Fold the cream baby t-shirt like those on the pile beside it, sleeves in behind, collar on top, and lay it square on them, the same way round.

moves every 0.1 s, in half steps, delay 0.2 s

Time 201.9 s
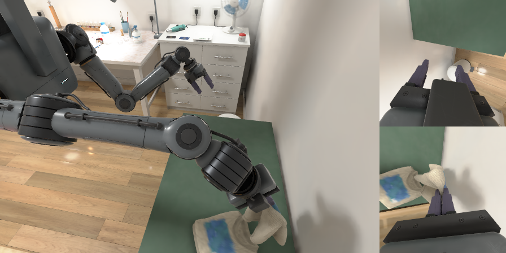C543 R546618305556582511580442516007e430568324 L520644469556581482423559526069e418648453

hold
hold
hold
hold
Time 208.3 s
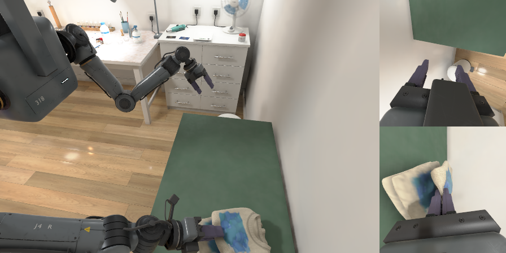C543 R519656300588545517544411509007e396583277 L520644469556581482423559526069e418648453

R483514498
R482512496500500497500
R484510496
R484510496501500499500
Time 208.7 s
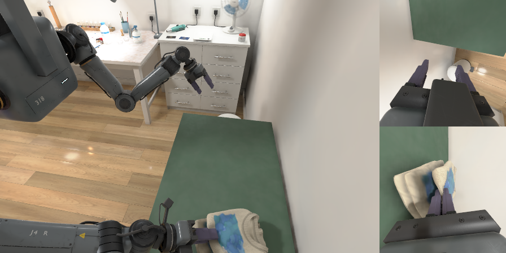C543 R516659299589542517542409509007e394585276 L520644469556581482423559526069e418648453

R486508498
R486508498500500497500
R489506497500500497500e499498499
R491504497
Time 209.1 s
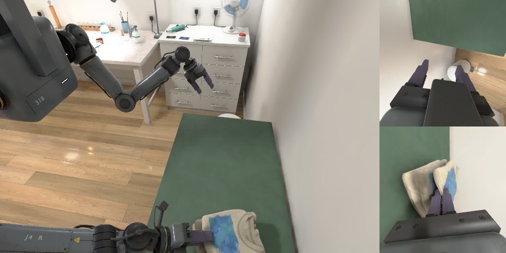C543 R512661298589541517541409508007e391586274 L520644469556581482423559526069e418648453

R499500499
hold
hold
R496500499
R493500499
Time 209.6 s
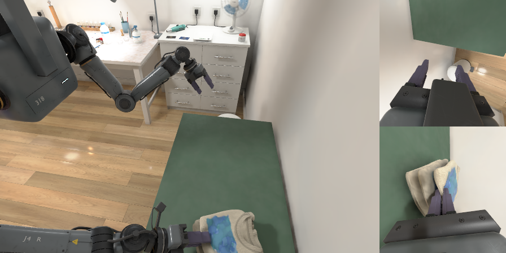C543 R511662298590541518540409508007e392585274 L520644469556581482423559526069e418648453

R491502497
R493502499500500500513
hold
hold
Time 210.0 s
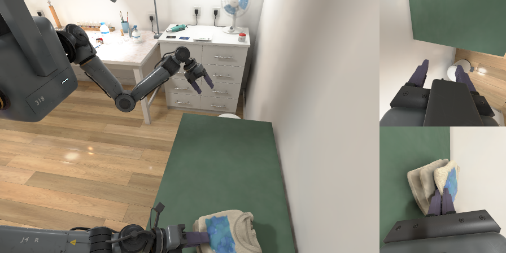C543 R510662298590541517540409508007e390585274 L520644469556581482423559526069e418648453

hold
R497504500500500500512 L500500500
R499500501
R497502500500500503509
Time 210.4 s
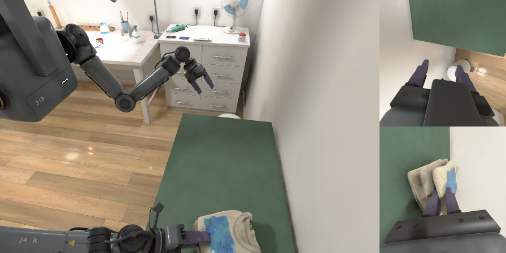C543 R510661298590540518539408508026e390585274 L520644469556581482423559526069e418648453

R500496500
R500496500
R501492501e504488501
R500490500
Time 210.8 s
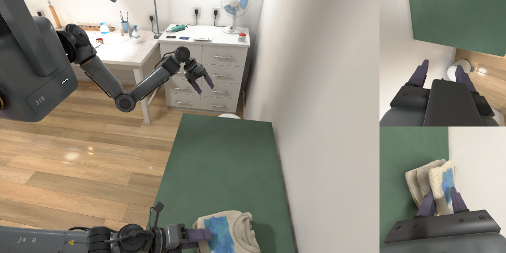C543 R510660298590541518540409508040e390584273 L520644469556581482423559526069e418648453

R493492499
R482496496
R473500494e486484492
R469498492e488480492
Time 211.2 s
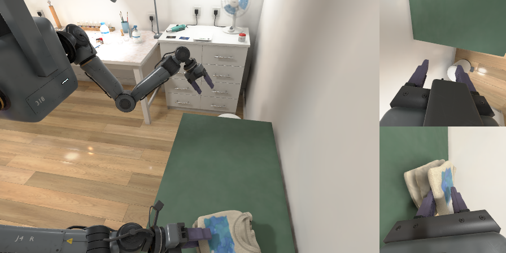C543 R509658298590541518540409508040e388582272 L520643469556581482423559526069e418648453

R470494494e481478491
R469494492499500504500e477478489
R474488495499500507500
R483484498499500507500
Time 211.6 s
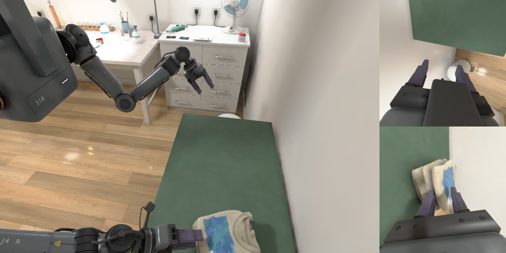C543 R502658296589541517541409508040e385578270 L520644469556581482423559526069e418648453

R491480497497500509500
R497474500497500511500e480488492
R500470500497500511500e480494492
R500470500497500511500e486492495
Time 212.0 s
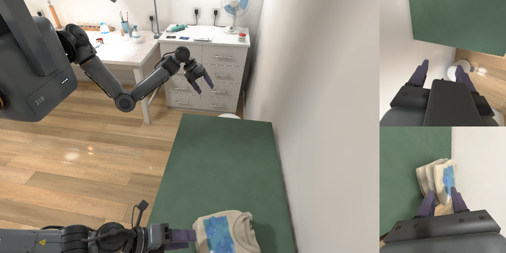C543 R499654296587547517546412509040e380574269 L520644469556581482423559526069e418648453

R503468500497500511500e493482499
R504470501499498513500e499478501
R506472503498498514500
R507476501496500513500
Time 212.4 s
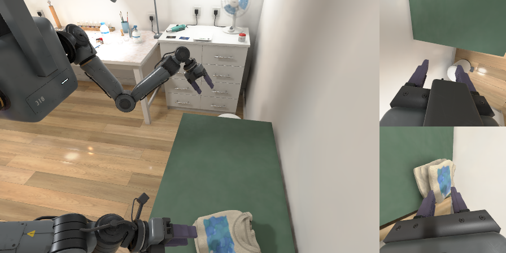C543 R499647295582555516554416511040e378571268 L520644469556581482423559526069e418648453

R511478503497500511500
R514478502497500511500
R516480504497500511500
R516482504497500511500
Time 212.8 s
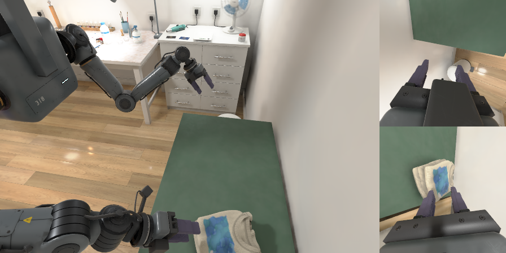C543 R501642296577562515561422512040e381566270 L520644469556581482423559526069e418648453

R518484504497500511500
R520484505497500511500
R518486504499500510500
R518488504497502509500
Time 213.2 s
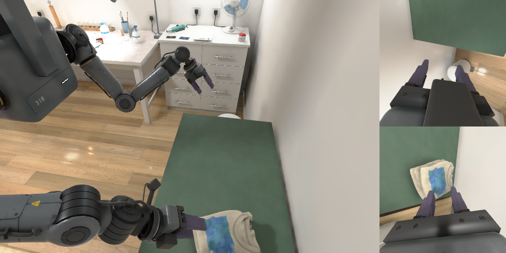C543 R505638297571569514568428514040e387562274 L520644469556581482423559526069e418648453

R516492504497502509500
R514492505499500507500
hold
hold
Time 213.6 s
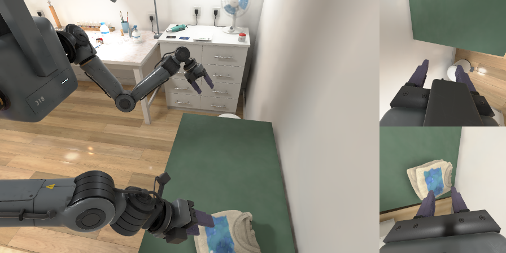C543 R509635298566574513572433514040e393559277 L520644469556581482423559526069e418648453

hold
hold
R494494503500500500504
R485486507500500500511
